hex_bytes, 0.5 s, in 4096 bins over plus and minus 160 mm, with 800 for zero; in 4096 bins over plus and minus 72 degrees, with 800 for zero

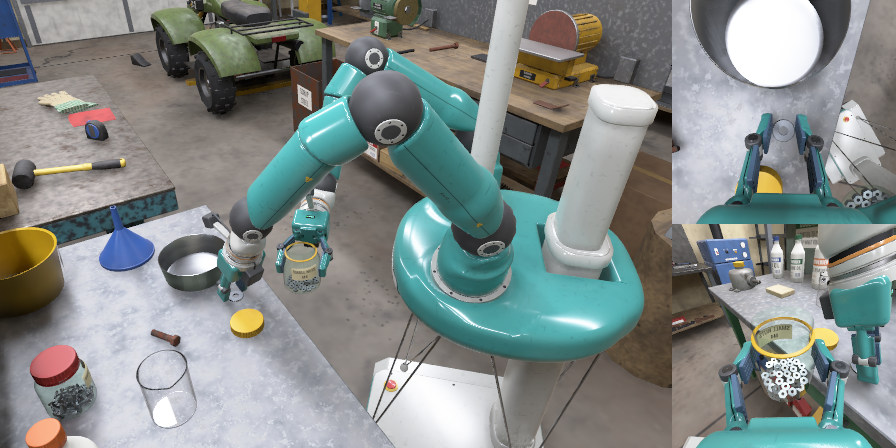R -67 585 710, -14 21 -97, -99 0 14, 69. L -203 639 712, -29 91 30, 72 0 70, 30. Camera 657, 0 56 83, 100 0 0

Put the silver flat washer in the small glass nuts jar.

8E88D17FB8188BB9715FE9727F54ED8218317C0B84
